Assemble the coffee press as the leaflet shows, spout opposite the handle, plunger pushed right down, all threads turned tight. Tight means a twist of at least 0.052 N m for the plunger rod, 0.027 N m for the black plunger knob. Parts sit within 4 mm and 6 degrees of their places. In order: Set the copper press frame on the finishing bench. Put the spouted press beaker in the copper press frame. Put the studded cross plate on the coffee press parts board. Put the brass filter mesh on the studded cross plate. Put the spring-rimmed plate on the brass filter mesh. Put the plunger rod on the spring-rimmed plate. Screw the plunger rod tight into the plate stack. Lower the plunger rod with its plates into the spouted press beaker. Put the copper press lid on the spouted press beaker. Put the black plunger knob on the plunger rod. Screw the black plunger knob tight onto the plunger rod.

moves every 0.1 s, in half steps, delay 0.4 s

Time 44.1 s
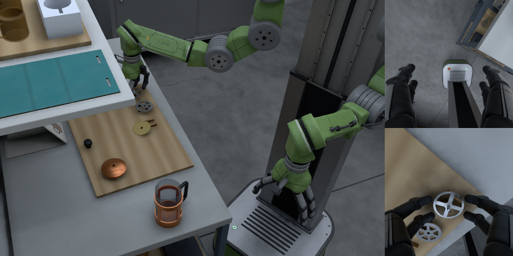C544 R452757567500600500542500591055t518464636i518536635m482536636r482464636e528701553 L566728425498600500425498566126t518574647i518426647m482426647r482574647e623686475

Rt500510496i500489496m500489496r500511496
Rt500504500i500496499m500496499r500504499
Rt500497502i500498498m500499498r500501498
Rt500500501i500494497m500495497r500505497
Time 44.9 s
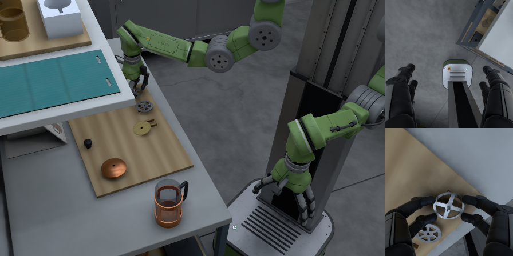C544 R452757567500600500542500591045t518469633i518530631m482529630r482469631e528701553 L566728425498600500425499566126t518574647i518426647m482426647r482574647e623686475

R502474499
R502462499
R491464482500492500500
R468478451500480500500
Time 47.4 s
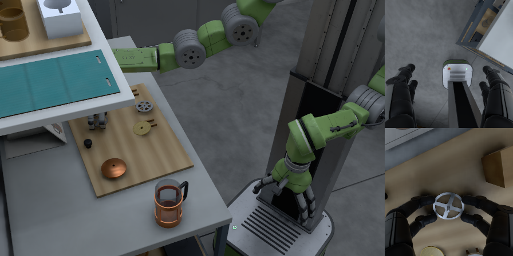C544 R425760529500600500491500600045t518469634i518530631m482529630r482469631e502688540 L566728425498600500425498566126t518574647i518426647m482426647r482574647e623686475

R503498500
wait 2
Rt500503498i500495498m500495498r500506498
Rt500501500i500498500m500499500r500502500
Rt500499501i500501500m500501500r500499500
Ri500502500m500502500r500498500
Rt500497503i500503500m500503500r500497501
Rt500496505i500503502m500503502r500497503
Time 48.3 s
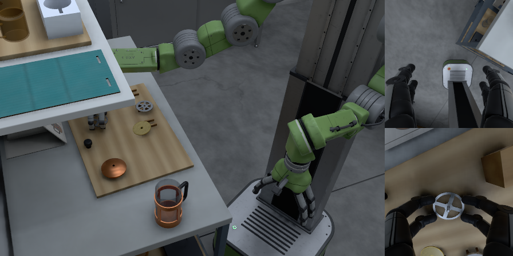C544 R425760529500600500491500600045t519469633i518530631m482529630r482469631e502688540 L566728425498600500425499566126t518574647i518426647m482426647r482574647e623686475

Rt500495506i500503503m500503503r500497504
Rt500494504
Rt500492504r500499501
Rt500494501
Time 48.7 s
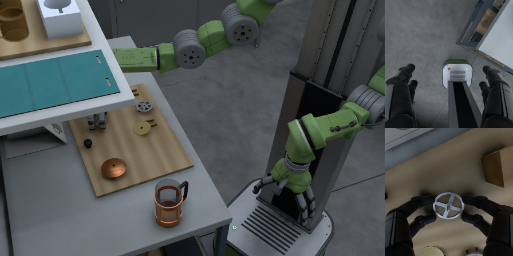C544 R425759530500600500491500600047t518468635i518532631m482532631r482467632e502688540 L566728425498600500425498566126t518574647i518426647m482426647r482574647e623686475

hold
Rt500496499
R506500498
R510480497t500495500
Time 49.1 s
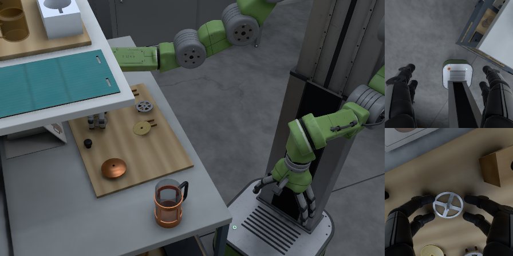C544 R425758530499600500492500600051t518467637i518535634m482534633r482465635e502688540 L566728425498600500425498566126t518574647i518426647m482426647r482574647e623686475

R521462494503500498500
R550460487504498492500t500500501i500502502m500502502r500499501
R583470480506498485500t500502500
R599476475508498484500m500501502
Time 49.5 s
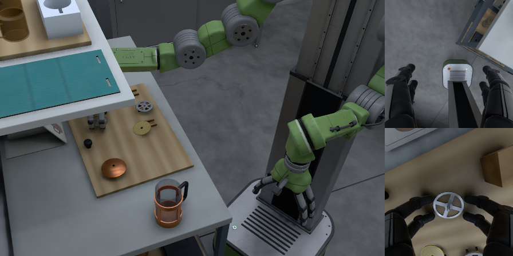C544 R426758529500600500492500600055t518464636i518535634m482534633r482465635e502689540 L565728425498600500425499566126t518574647i518426647m482426647r482574647e623686475

R601478471508496484500
R597482472508496481500i500499500
R586484475507498482500
R566488481505500486500
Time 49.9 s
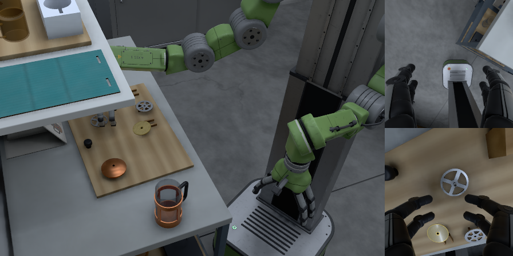C544 R443750525508600504490496599056t518464636i518537636m482536636r482463636e512691539 L566728425498600500425499566126t518574647i518426647m482426647r482574647e623686475

R544492489504500489500
R524496495e505484496 Le499502498
R510498497e500488497
Re499492498 Le499502498
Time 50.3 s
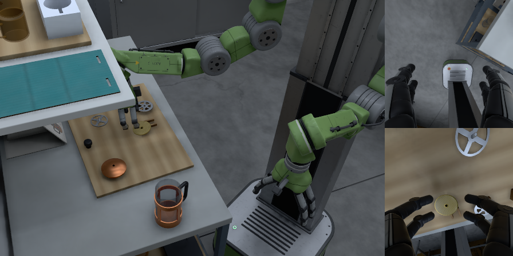C544 R458747520517598508488494599055t518465636i518536636m482536636r482463636e522692537 L566728425498600500425499566126t518574647i518426647m482426647r482574647e623686475

hold
hold
R504498502500498500500
R504504502499490498500
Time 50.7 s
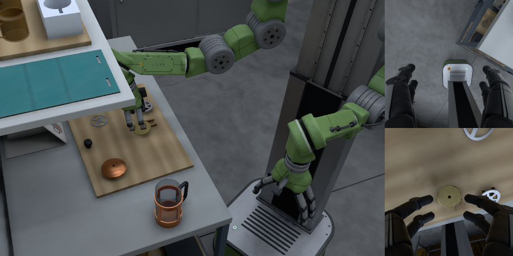C544 R461747519520598510488493599055t518465636i518536636m482536636r482463636e523690537 L566728425498600500425499566126t518574647i518426647m482426647r482574647e623686475

R504510502497482500500
R504516505496476498500
R506522505496472498500
R508532504496478498500
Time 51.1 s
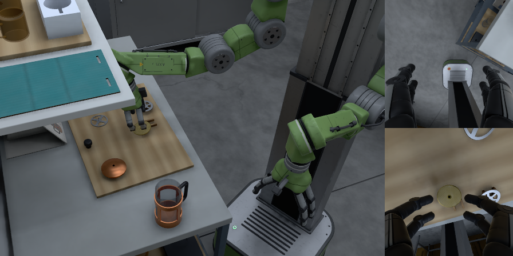C544 R461747520520598510485493599055t518465636i518536636m482536636r482463636e523690537 L566728425498600500425498566126t518574647i518426647m482426647r482574647e623686475

R509540506497488500500
R509534506
R507520502
R504508502
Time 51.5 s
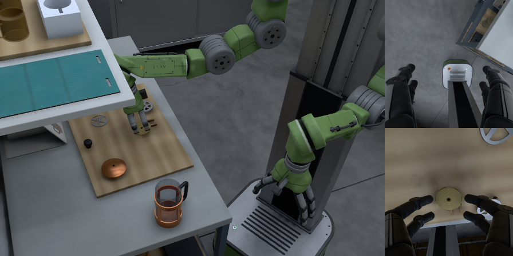C544 R462753520520597511467496594055t518465636i518536636m482536636r482463636e524691537 L566728425498600500425498566126t518574647i518426647m482426647r482574647e623686475

Rt500499500
hold
Rt500498501
Rt500501499i500497496m500497496r500503496
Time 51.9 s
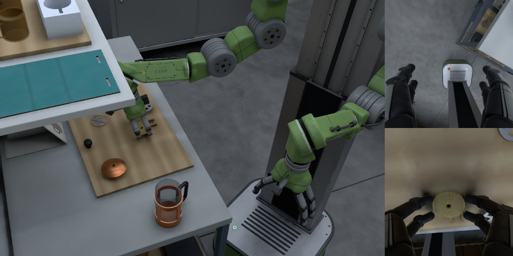C544 R463757521519598510466497594055t518465635i518536636m482536636r482463636e525694538 L566728425498600500425498566126t518574647i518426647m482426647r482574647e623686475

Rt500508496i500492495m500492495r500509495
Rt500512496i500488496m500488496r500512496
hold
Ri500501500m500501500r500499500
Rt500503500
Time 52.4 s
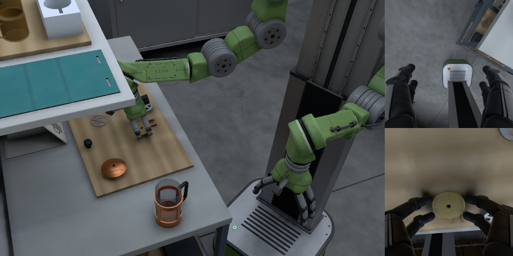C544 R463758521519598510466497594049t518467633i518532633m482532633r482467633e525694538 L566728425498600500425498566126t518574647i518426647m482426647r482574647e623686475

Rt500499501i500497499m500497499r500502499
Rt500500501i500492498m500491498r500506498
Rt500502499i500490496m500489496r500509496
R502492499t500502498i500492496m500491496r500508496
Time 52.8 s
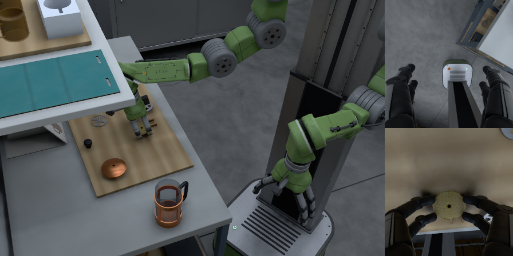C544 R463758521519598510466497594047t518471633i518534633m482534633r482468632e525694538 L566728425498600500425498566126t518574647i518426647m482426647r482574647e623686475

R499482498t500503498i500492496m500491496r500509496
R499472498498498501500t500504498r500510496
R496468501498500501500
R478462507498506504500
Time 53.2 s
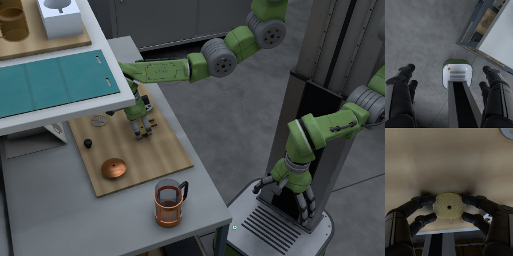C544 R463758521519598510466497594045t518469633i518530631m482531632r482468632e525694538 L566728425498600500425499566126t518574647i518426647m482426647r482574647e623686475

R454458515497512510500
R427468523495518514500
R409478529493522518500
R403482531493522518500
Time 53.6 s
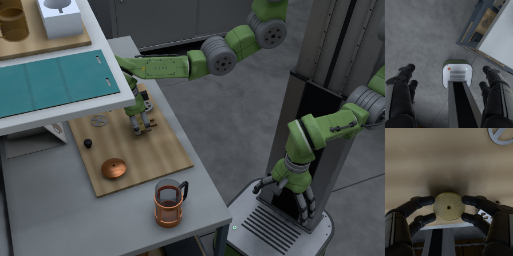C544 R461751521518598509467497594045t518469633i518530631m482531631r482467632e523691538 L566728425498600500425498566126t518574647i518426647m482426647r482574647e623686475

R409484529493522518500
R431486522495518516500
R456490515497512512500
R479494508
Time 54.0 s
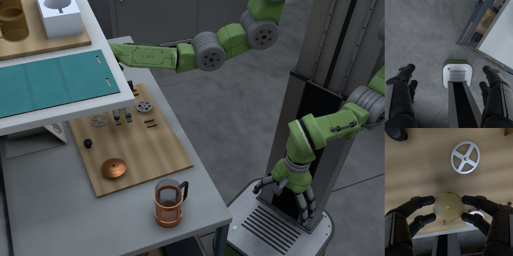C544 R442746526508600503481499598044t518469633i518530630m482531631r482467632e513688539 L566728425498600500425498566126t518574647i518426647m482426647r482574647e623686475

hold
R503498500500500503500
hold
hold
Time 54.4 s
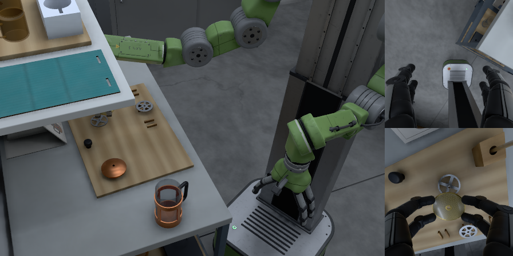C544 R431744530501600500491500600044t518469633i518529630m482531631r482467632e507686541 L566728425498600500425498566126t518574647i518426647m482426647r482574647e623686475

hold
hold
R503498500
hold
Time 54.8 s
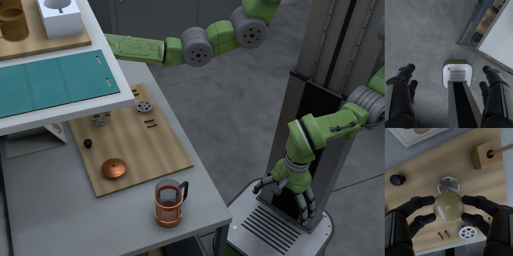C544 R431744530500600500491500600044t518469633i518529630m482531631r482467632e507687541 L566728425498600500425499566126t518574647i518426647m482426647r482574647e623686475

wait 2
R492510499499500498500
R479524498498500497500
R473532498496500498500
R476536498496500498500
R487534500
R498526501
R504512502
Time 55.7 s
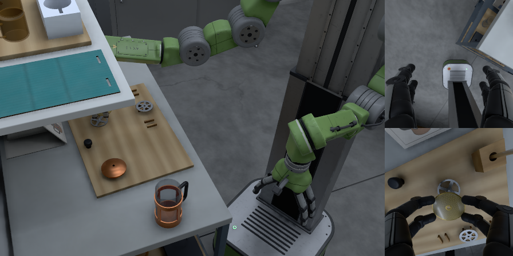C544 R427749530502600498491502600044t518469633i518529630m482531631r482467632e502685541 L566728425498600500425498566126t518574647i518426647m482426647r482574647e623686475

R503500500
hold
hold
hold
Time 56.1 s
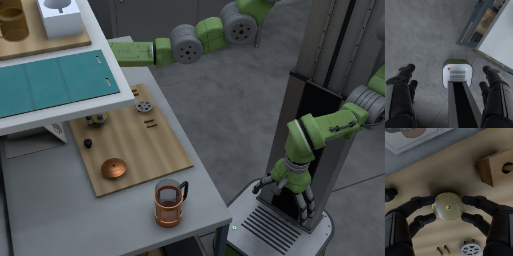C544 R425755529503600498491503600044t518469633i518529630m482531631r482467632e499685541 L565728425498600500425499566126t518574647i518426647m482426647r482574647e623686475

R503500500
R503502500
R503506500
R503508500
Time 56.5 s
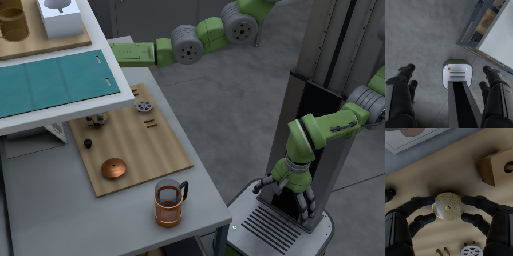C544 R425755529503600497491503600044t518469633i518529630m482531631r482467632e500685541 L566728425498600500425498566126t518574647i518426647m482426647r482574647e623686475

R503510500
R503508500
R503508500
R503508500
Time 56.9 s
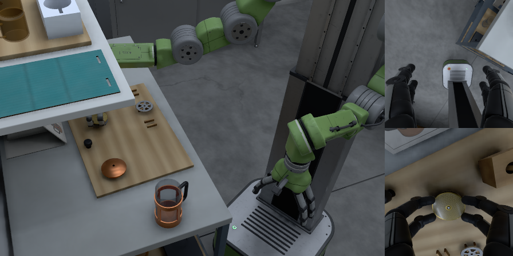C544 R425757529503600497491503600044t518469633i518529630m482531631r482467632e499685541 L566728425498600500425499566126t518574647i518426647m482426647r482574647e623686475

R503504500
hold
hold
Rt500504498i500494499m500493498r500509497
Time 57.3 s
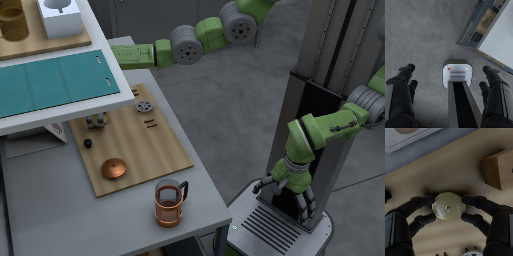C544 R425759529503600497491503600044t518469633i518529630m482531631r482467632e499685541 L566728425498600500425499566126t518574647i518426647m482426647r482574647e623686475

Rt500500501i500499502m500498501r500505500
Rt500497502i500504505m500503504r500499504
Rt500495503i500507505m500505505r500497504
Ri500508505m500507505r500496504
Rr500497502
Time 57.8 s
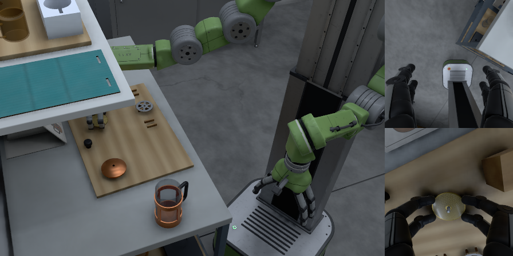C544 R425759529503600497491503600044t518469633i518529631m482531631r482467632e499685541 L566728425498600500425499566126t518574647i518426647m482426647r482574647e623686475

Ri500506502r500499500
Ri500506502m500504501
R505492504
R508472504499502498500i500506502
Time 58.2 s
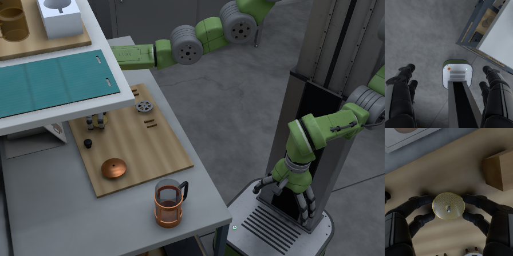C544 R425759529502600498491503600053t518464636i518533635m482535636r482464637e499685540 L566728425498600500425498566126t518574647i518426647m482426647r482574647e623686475

R524460512500510500500i500502500m500501500
R554462525501520502500i500498499m500499499
R579474535500528500500i500497499m500498499
R590478540502532499500
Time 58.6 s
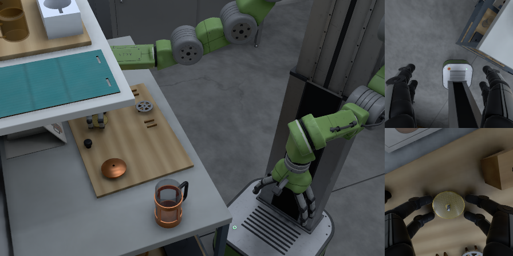C544 R425757530503600498492503600059t518464636i518539637m482538637r482464636e500685541 L565728425498600500425499566126t518574647i518426647m482426647r482574647e623686475

R591482541502534499500m500499500
R589484541502534499500
R585484539503532498500
R579486538503530498500
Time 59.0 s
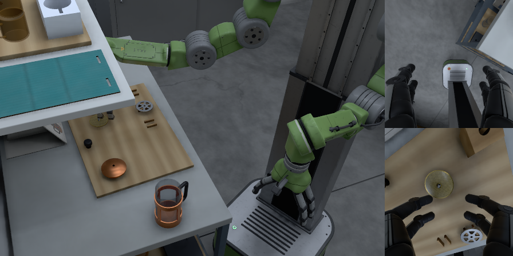C544 R439750536501600498510502599057t518464636i518537636m482537636r482464636e515693544 L566728425498600500425499566126t518574647i518426647m482426647r482574647e623686475

R567488532502526499500
R550490523502518499500
R530494513502510499500
R515498506502506499500
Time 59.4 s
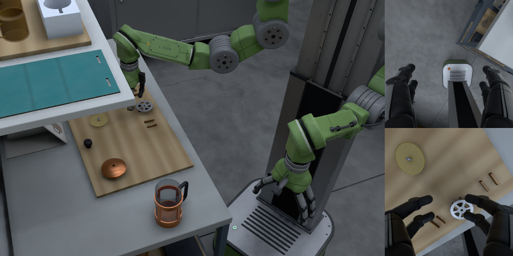C544 R457747545499600499533501594057t518464636i518537636m482536636r482464636e533697547 L566728425498600500425499566126t518574647i518426647m482426647r482574647e622686475

hold
hold
hold
R504498502
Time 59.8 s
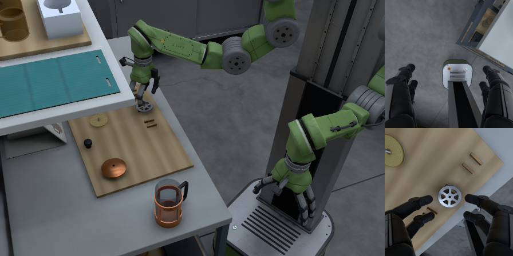C544 R464745548499600500542501591057t518464636i518537636m482536636r482464636e540698548 L566728425498600500425498566126t518574647i518426647m482426647r482574647e622686475

hold
R501510502
R501530502
R500542503
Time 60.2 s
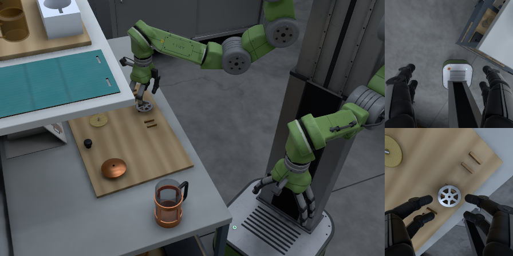C544 R464746548500600500542500591057t518464636i518537636m482536636r482464636e540698548 L566728425498600500425499566126t518574647i518426647m482426647r482574647e622686475

R500546503
R500538503500498500500
R502524503
R503512500
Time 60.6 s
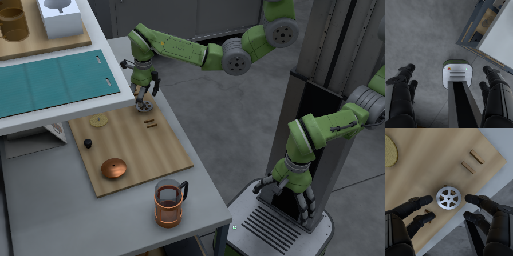C544 R463752548500600500542500591057t518464636i518537636m482536636r482464636e540700548 L566728425498600500425498566126t518574647i518426647m482426647r482574647e622686475

hold
R503498500
hold
hold
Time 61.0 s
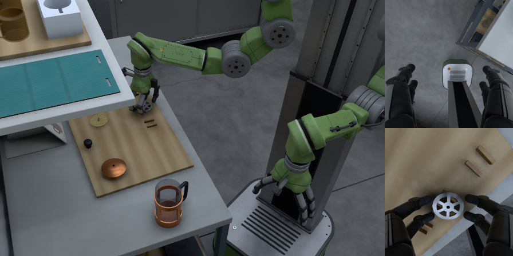C544 R463757548500600500542500591057t518464636i518537636m482536636r482464636e540702548 L566728425498600500425498566126t518574647i518426647m482426647r482574647e623686475

Rt500506495i500494495m500494495r500506495
Rt500511495i500488495m500489495r500511495
Rt500510496i500488496m500489496r500512496
Rt500505500i500496499m500496499r500504499
Rt500496503i500500499m500499499r500500499
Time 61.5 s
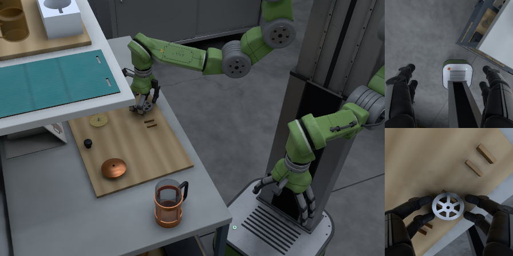C544 R463757548500600500542500591053t518466634i518535635m482534635r482465635e540702548 L566728425498600500425498566126t518574647i518426647m482426647r482574647e622686475

Rt500498502i500497498m500497498r500503498
R503494500
R503486500t500501500i500498500m500498500
R500474500t500502500r500504499
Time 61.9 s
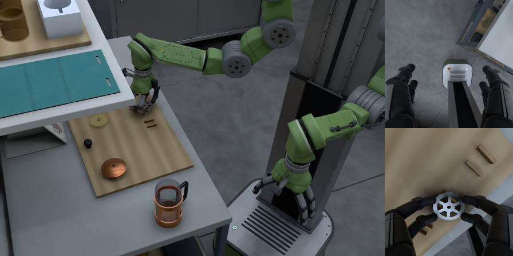C544 R463757548500600500542500591043t518471633i518530632m482530632r482470632e540702548 L566728425498600500425498566126t518574647i518426647m482426647r482574647e622686475

R500460500
R480458487500496500500i500498499
R447466467502488499500
R421476452502482499500r500503499
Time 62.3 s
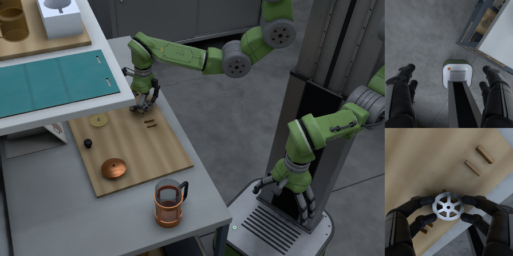C544 R463756548500600500542500591045t519468634i518530632m482529631r482469632e540701548 L566728425498600500425499566126t518574647i518426647m482426647r482574647e622686475

R411482445500480500500
R408484444498478501500
R412484446498478501500
R429486456500482503500
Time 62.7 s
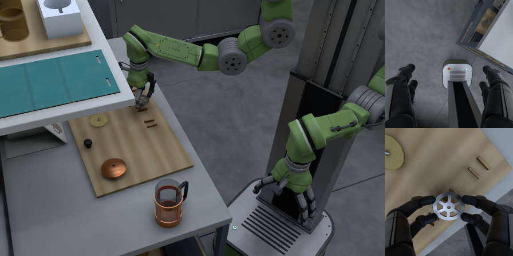C544 R456748544500600501536499593045t519469634i518530632m482530632r482470632e529697546 L566728425498600500425498566126t518574647i518426647m482426647r482574647e622686475

R449488469500488503500
R471492482
R488494491498496504500
hold
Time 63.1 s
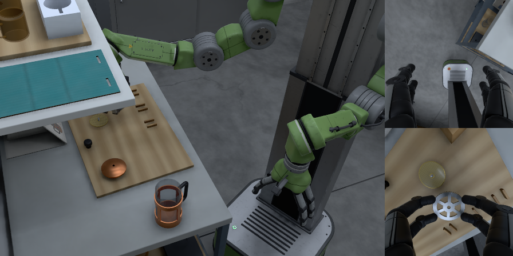C544 R436745532502600501521499598045t519469634i518530632m482530632r482470632e510689541 L565728425498600500425499566126t518574647i518426647m482426647r482574647e623686475

hold
hold
hold
hold
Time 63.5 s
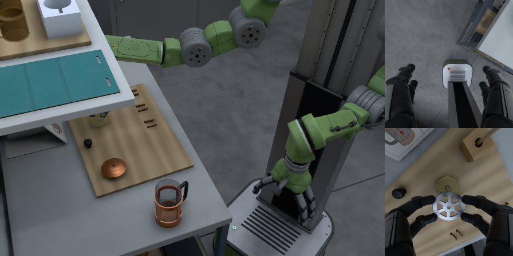C544 R430744529500600500517500599045t519469634i518530632m482530632r482470632e507687540 L566728425498600500425499566126t518574647i518426647m482426647r482574647e623686475

hold
R503498500
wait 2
R491510502
R481524502
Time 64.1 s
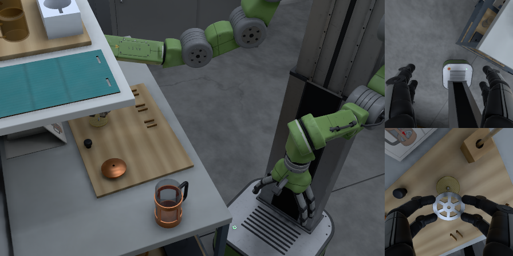C544 R430744529500600500517500599045t519469634i518530632m482530632r482470632e507687540 L566728425498600500425499566126t518574647i518426647m482426647r482574647e623686475

R477534502
R480536503500500500500
R490532503
R498526501
R504514499r500502500
